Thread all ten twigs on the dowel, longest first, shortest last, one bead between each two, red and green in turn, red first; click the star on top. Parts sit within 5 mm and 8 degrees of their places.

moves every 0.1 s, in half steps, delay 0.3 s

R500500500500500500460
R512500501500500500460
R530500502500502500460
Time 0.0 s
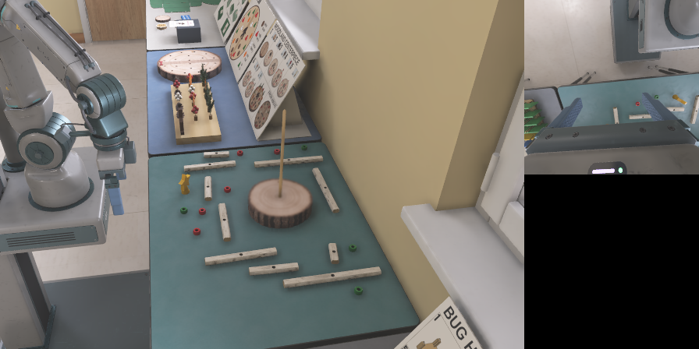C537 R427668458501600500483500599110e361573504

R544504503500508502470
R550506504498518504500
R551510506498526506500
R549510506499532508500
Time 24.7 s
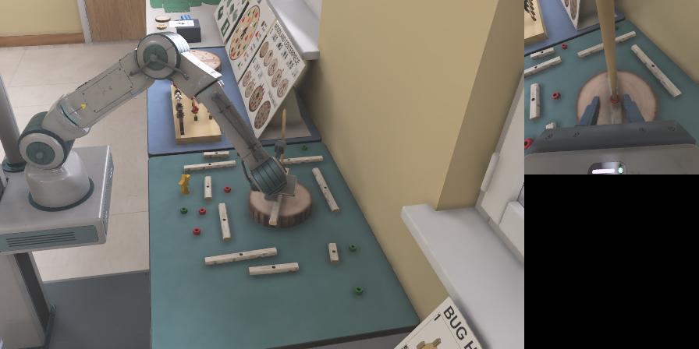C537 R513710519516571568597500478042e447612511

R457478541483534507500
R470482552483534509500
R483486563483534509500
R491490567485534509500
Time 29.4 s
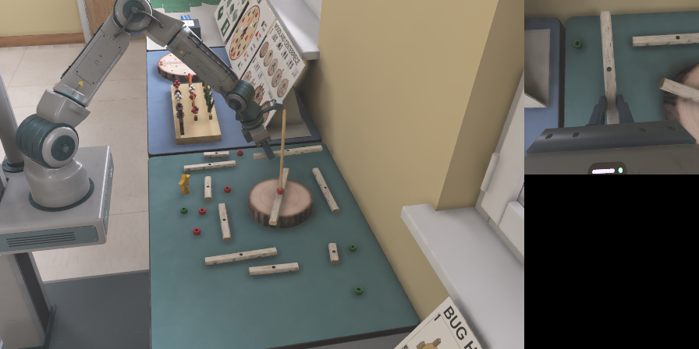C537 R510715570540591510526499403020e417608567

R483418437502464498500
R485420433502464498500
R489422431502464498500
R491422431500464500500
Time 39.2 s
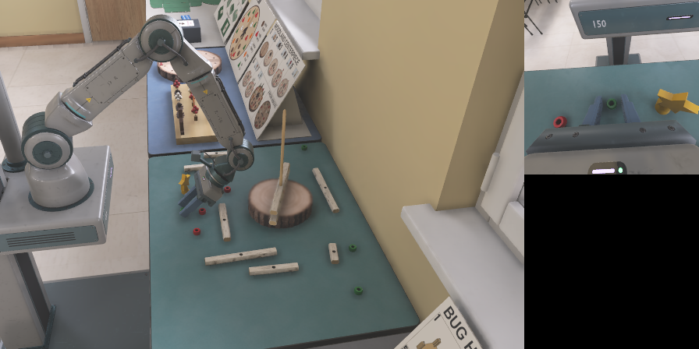C537 R447726514431571485479500598034e442610532

hold
R500500500500500500491
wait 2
R502482502
R504462502500498500500
R510444503500490500500
R516434505500480500500
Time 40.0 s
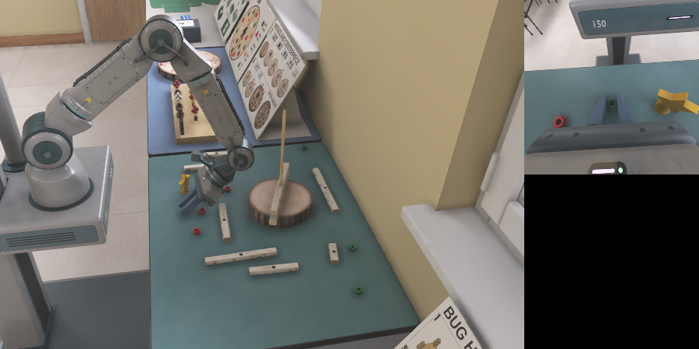C537 R447726514431570485479500598019e442610532

R527426508500472500500
R533420508500466500500
R541420511500464500500
R545420513498464500500e467478517
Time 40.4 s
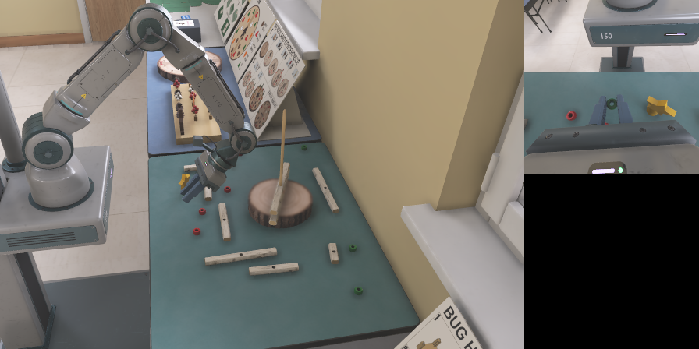C537 R450714515433571479470500595019e437604532

R551422512498462500500e473482516
R553424510500462500500e477484512
R555424510500462502500
R555426510498464502500
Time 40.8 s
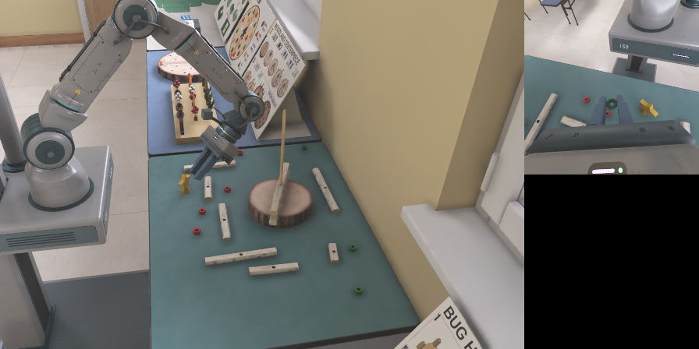C537 R459697517441571462446500584019e429597534

R557426512498464500500
R559428510500462500500
R559428510500462500500
R559430512500462500500
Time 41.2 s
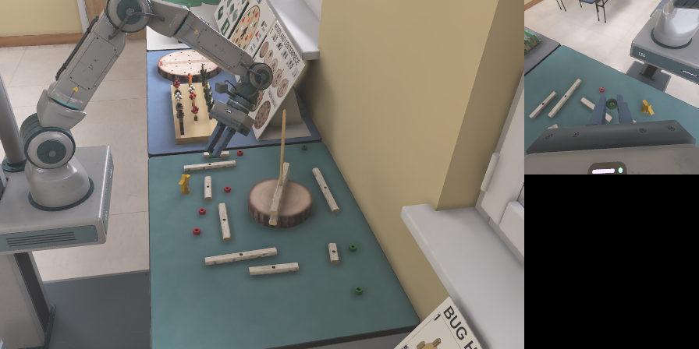C537 R471681520453571447425500567019e424594536

R561428511500464500500
R561428509498464500500
R563432509498462500500
R563434513500462500500
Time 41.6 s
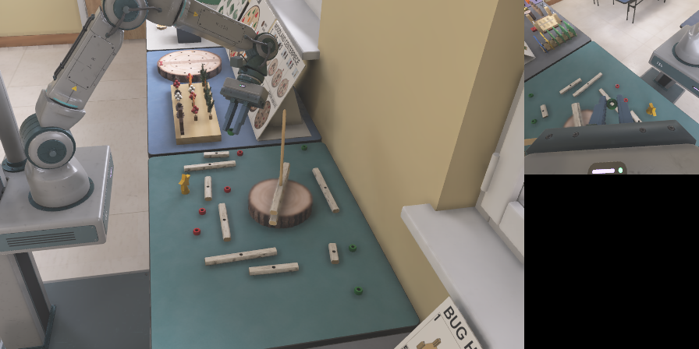C537 R483666522469571437410500543019e422593537

R561436513500466500500
R557442512500468500500
R553452510498476498500
R549462508498484498500
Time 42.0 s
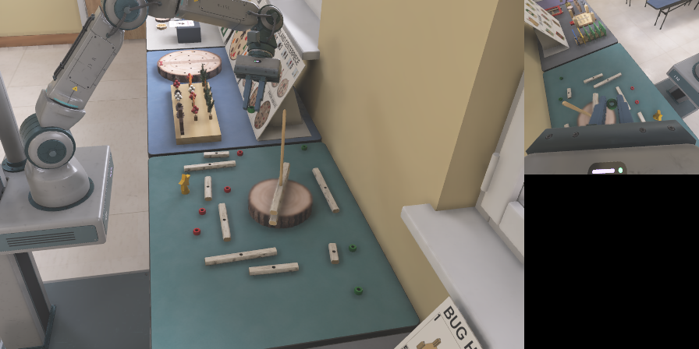C537 R496651525487571431402499518019e422593537

R537484505500492500500
R522502500
R510510497
R504508498
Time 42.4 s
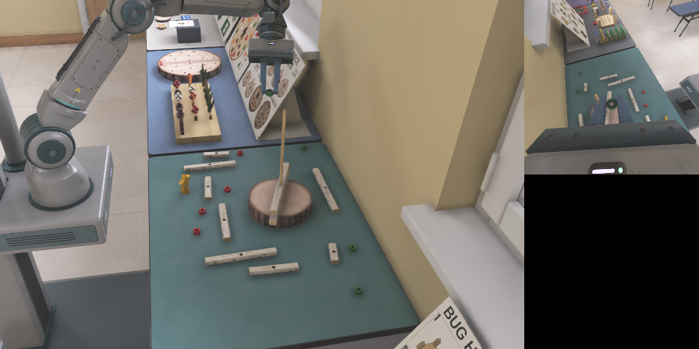C537 R507642527498571429400500502019e425595538

hold
hold
hold
hold
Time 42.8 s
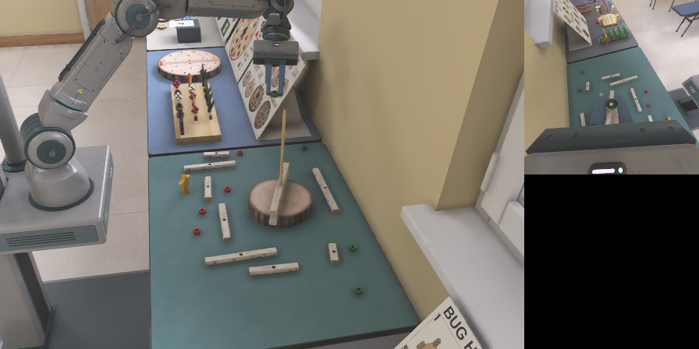C537 R509643527498571429400500502019e427597538

hold
R507500489
R518498479
R526500470
R528504468
R520510474
R511516481
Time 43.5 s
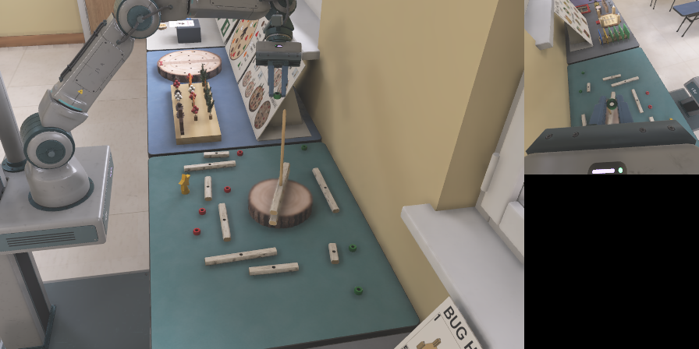C537 R512643524498571429400500502019e428598538

R503516492
R502510498
hold
hold
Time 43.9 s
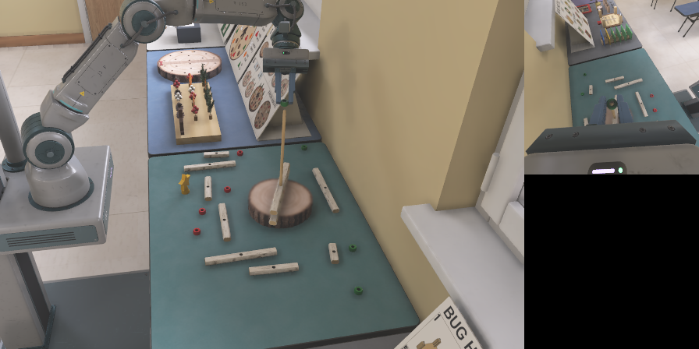C537 R515645519498571429400500502019e431600536

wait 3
R500506498
R500514498
R500518498
R500522500
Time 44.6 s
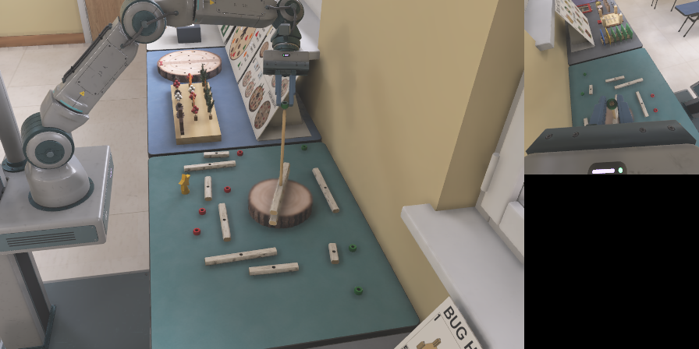C537 R515646519499571429400500502019e432600536

R500534500
R500550500
R500570500
R500584500
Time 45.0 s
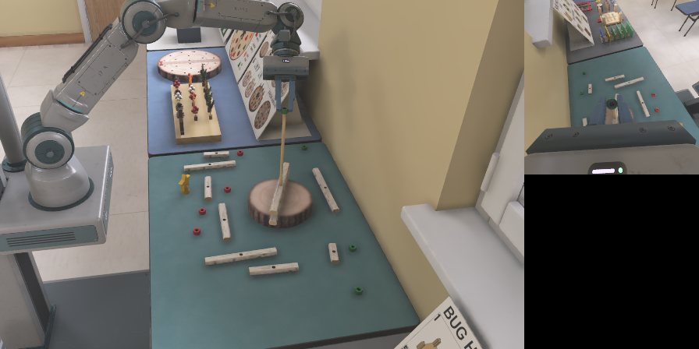C537 R515651519499571429400500502019e432600536

R500594502
R500600502
R500600500
R502600500
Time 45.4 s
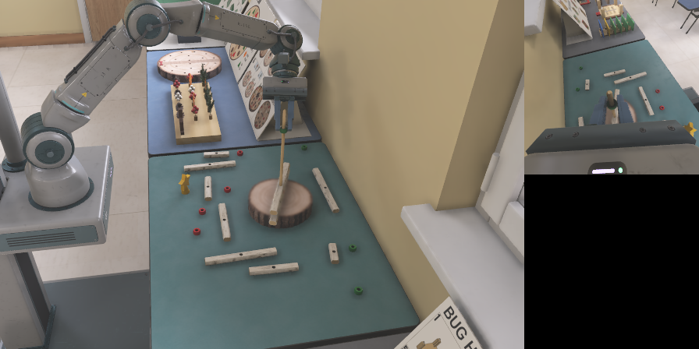C537 R515666519498571429400500502019e434602537

R502598500
R500596500
R500582500
R500566500
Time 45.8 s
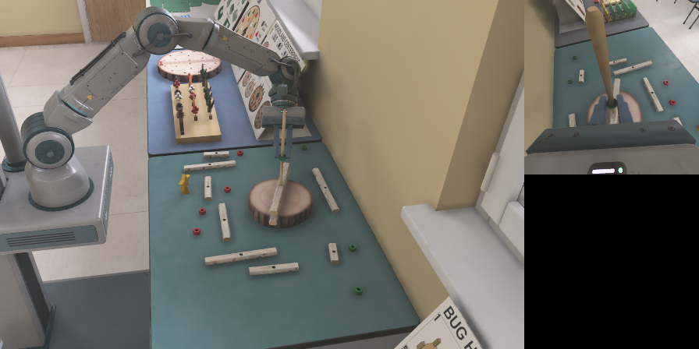C537 R515687519498571429400500502018e438608539

R500544500
R500524500500498500514
R500510500
R500502500
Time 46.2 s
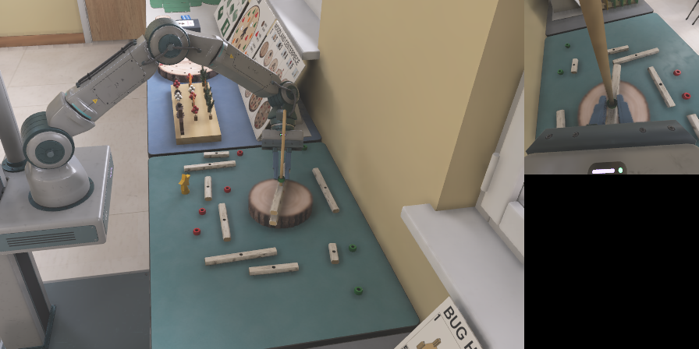C537 R515704519498571429400500502018e443616542

hold
hold
hold
R505492514500498500510
R512484529500494500500
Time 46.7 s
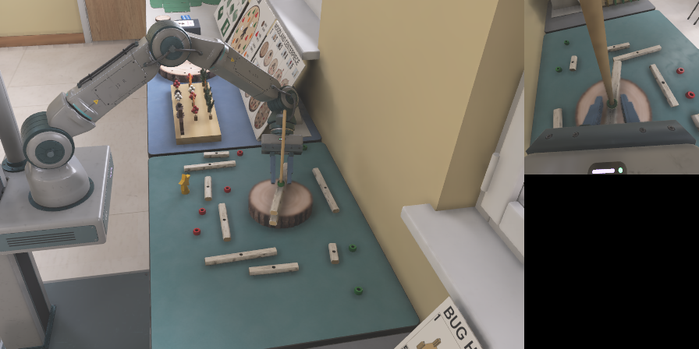C537 R515706519499571429400500502032e444617542

R530482546500486500500
R548486551500476500500
R568498553500468500500
R580512552500464500500
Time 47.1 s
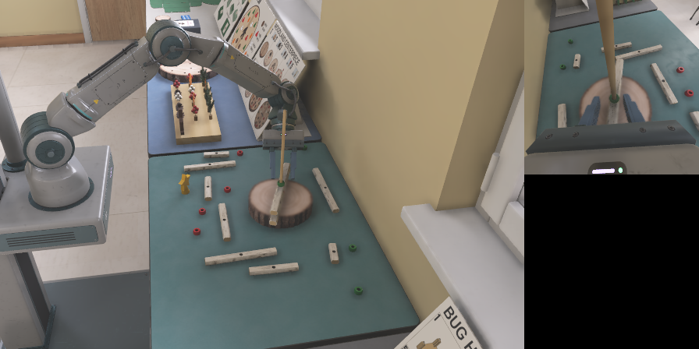C537 R517704523501571429400500498042e444617543

R586528548500464500500
R587538540500464500500
R578546526500466500500
R567550515500468498500
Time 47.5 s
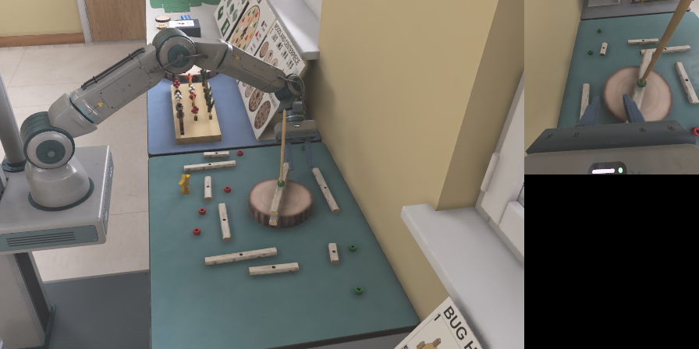C537 R532704534517571431403500476042e446624546

R548546504500476498500
R530542498502486498500
R516528495502492500500
R506514498
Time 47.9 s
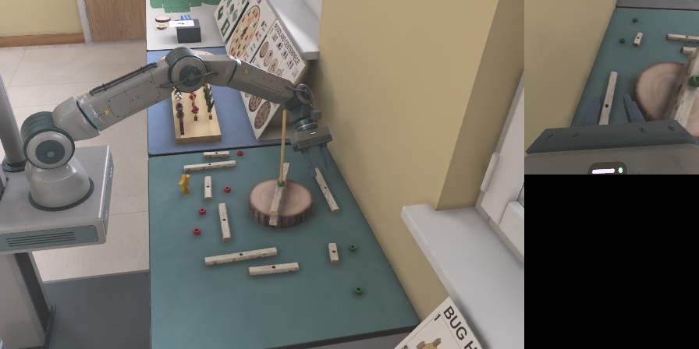C537 R547714539532571437411500454042e452637548

hold
hold
hold
hold
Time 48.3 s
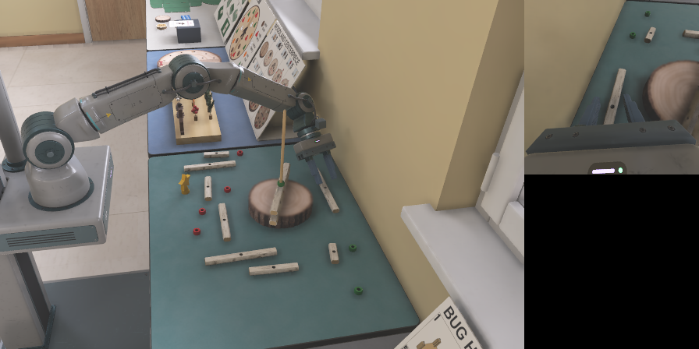C537 R550719539535571439414500450042e454641547

hold
R500514500
R500526500500502500500
R500534500
R502532500500502498493
R500524498
R500512500500500500500
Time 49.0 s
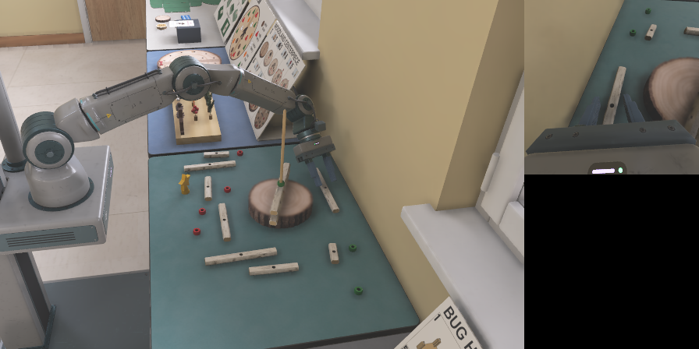C537 R550721539535571439413500450042e454643547

R500504500
hold
hold
R500498500500500500477
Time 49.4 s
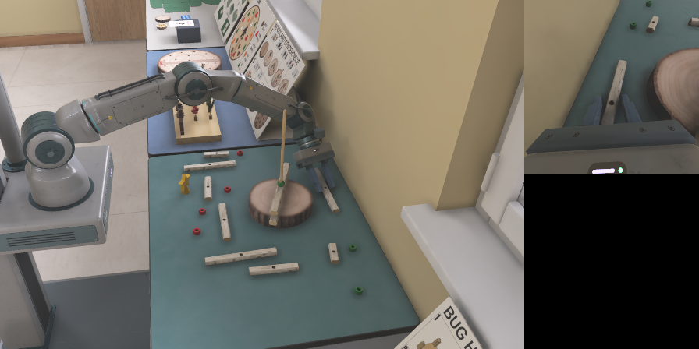C537 R550726539535571438413500451035e455647547

hold
hold
hold
R500500498500500500493
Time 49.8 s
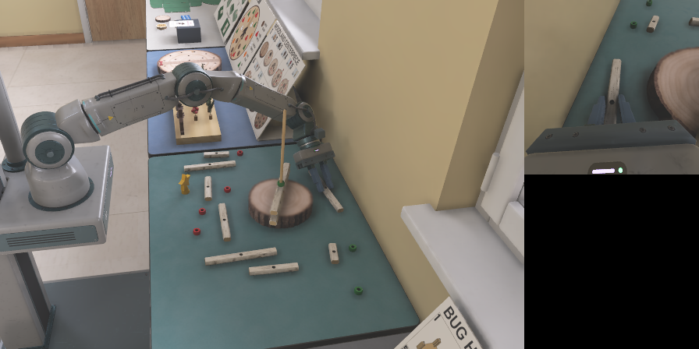C537 R550726539535571438413500451018e455647547

R500500498500500500504
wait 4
R498482500
R492462499
R482434497500506500500
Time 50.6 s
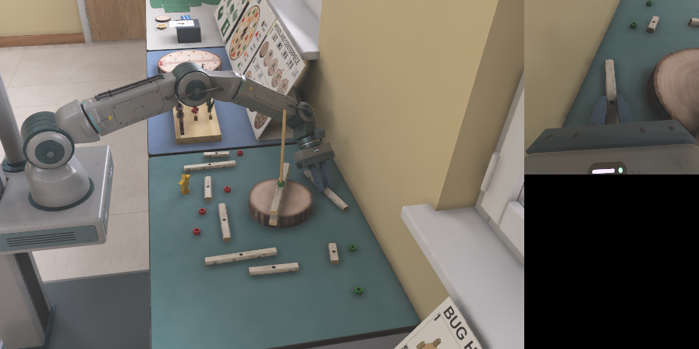C537 R550726539535571438413500451018e455647547

R473418494500512500500
R467404492500516500500
R463398489500520500500
R461396489500522500500
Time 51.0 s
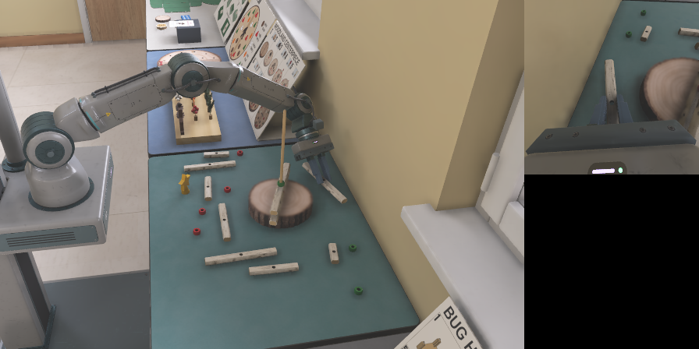C537 R548717538533571438412500453018e453640547

R463396487498522500500
R465396487498520500500
R467396484500520502500
R467396482500522502500
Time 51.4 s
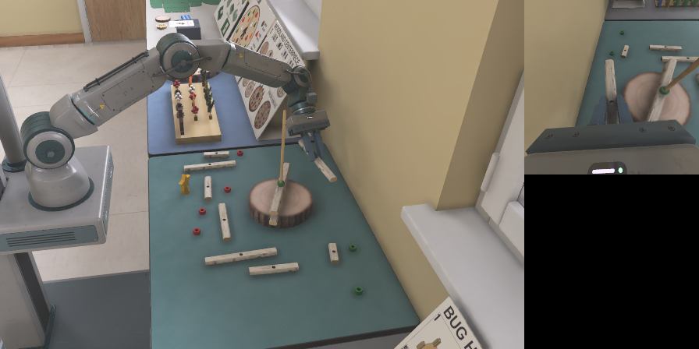C537 R540696536525571434406501466018e448627546

R464396481500522500500
R462398479500520500500
R460400473500520500500
R457404467498522500500
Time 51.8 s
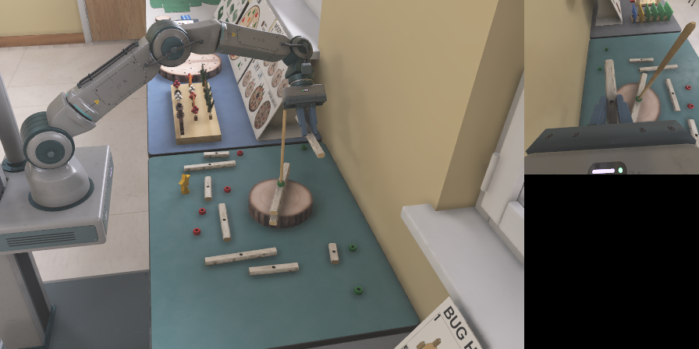C537 R533674533514571431402500480018e444618544

R453412463498522500500
R451430464500516502500
R453450463500512502500
R466478471
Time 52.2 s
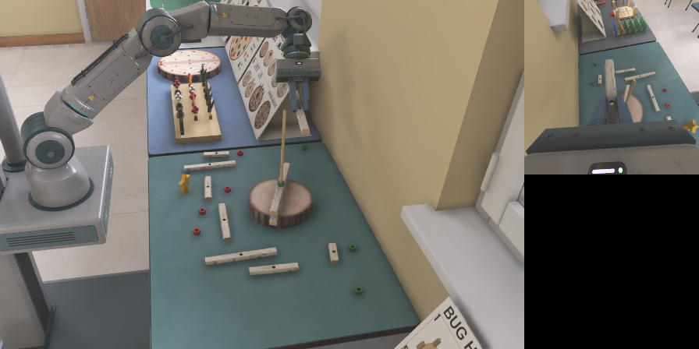C537 R524653527504571429400500495018e439610541

R480500479
R491510489
R498508494
hold
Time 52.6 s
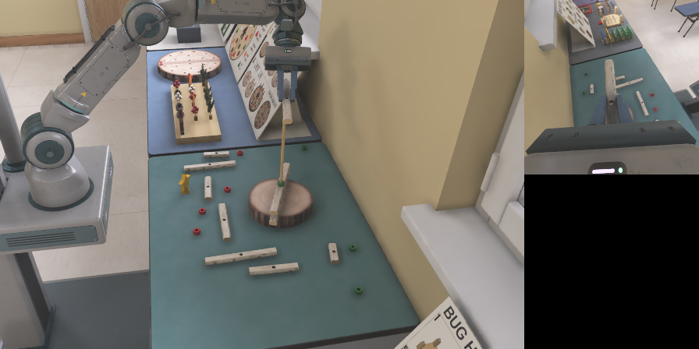C537 R516644520498571429400500502018e433602537

R500504500
hold
hold
hold
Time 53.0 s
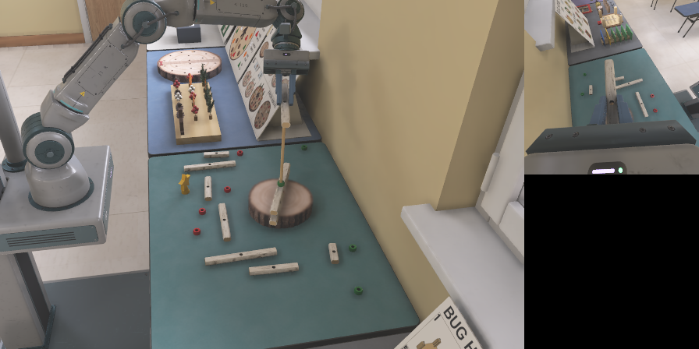C537 R516646519498571429400500502018e432600536

R500506500
R500514498
R500520498
R500526500
R500544500
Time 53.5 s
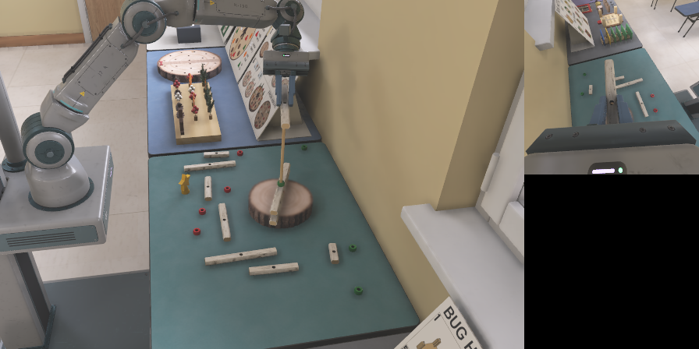C537 R515647519498571429400500502018e432600536

R500564500
R500586500
R500600502
R500608502
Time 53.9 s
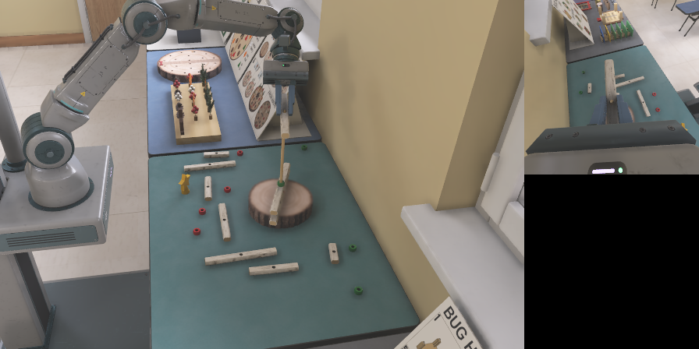C537 R515655519498571429400500502018e432601536

R500608500
R500610500
R500606500
R500594500
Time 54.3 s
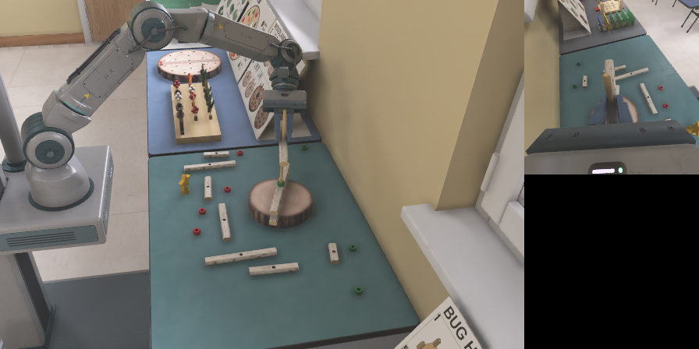C537 R515676519498570429400499502018e436605538

R500576502
R500550502
R500528500502498500514
R500510500
